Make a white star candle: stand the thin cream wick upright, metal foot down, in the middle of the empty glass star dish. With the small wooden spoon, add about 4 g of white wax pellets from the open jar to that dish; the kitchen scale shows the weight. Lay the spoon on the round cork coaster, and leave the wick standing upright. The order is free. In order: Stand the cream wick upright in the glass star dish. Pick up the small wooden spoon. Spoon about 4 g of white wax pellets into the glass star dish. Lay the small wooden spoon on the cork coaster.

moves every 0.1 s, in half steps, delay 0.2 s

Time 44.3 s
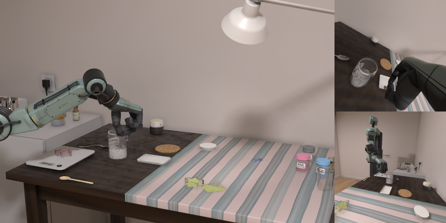C513 R462616655508600506571490570000t523547628i525562631m508553579r487549571e362595621

R396498511500476504500m500501497r500501498
R395504514501478502500
R396508517501478502500r499502499
R401514528500478504500
R408522538500478504500
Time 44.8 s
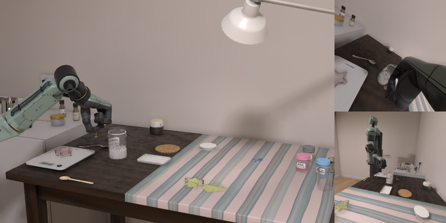C513 R434614657507599507556490582000t523547628i525562631m508554576r487551568e347604619

R412530548499480503500
R417534550499480503500
R428536545501482502500
R445532535501488502500
R469524520501494502500
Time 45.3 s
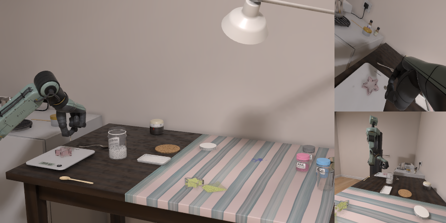C513 R409621668504600507539492592000t523547628i525562631m508554575r486552568e329611621

R486516508
R495508502501498502500t501504498i501496498
Rt500502499i500498499m500500501
Rm500500503r501499502
Rm500499504
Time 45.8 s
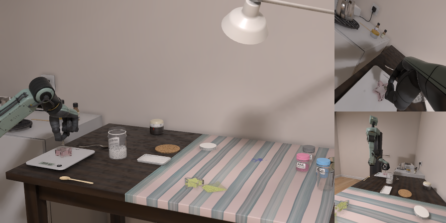C513 R403626672503600508535492593000t523547628i526562631m508554576r486552568e322612621

Rt501503499r500499503
hold
R500504500
R501512502
R502520504
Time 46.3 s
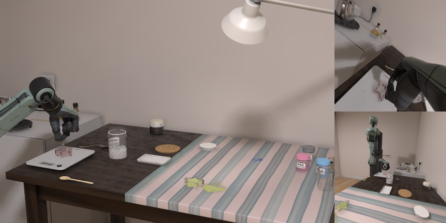C513 R403626672503600508535492593000t523547628i525563631m508553579r486551571e322612621

R502526504r500500499
R501528502m500501499
R500526500i501497498
R500520500r500500499
R502510499t501504498m500500499
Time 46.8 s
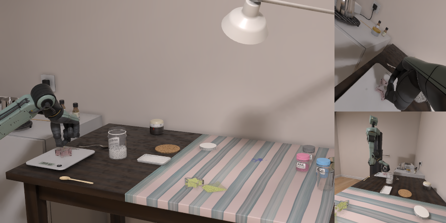C513 R403632673503600508535492593000t523547628i525563631m508553579r486551570e320613620

R500504500t500502499i500498499
Rt500501500i500499500m500500501
Rt500499500i500501500m500500501r500500501
Ri500501500
Rt500498500i500501500
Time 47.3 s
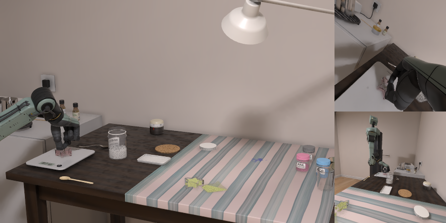C513 R403634673503600508535492593000t523547628i525563631m508554578r486551569e319613620

Ri499501500
Rt500495500i499505500
Rt500493500i499509500m500500502r500499504
Rt500495500m500501504r500499506
Rt500498500m500499508r500499506
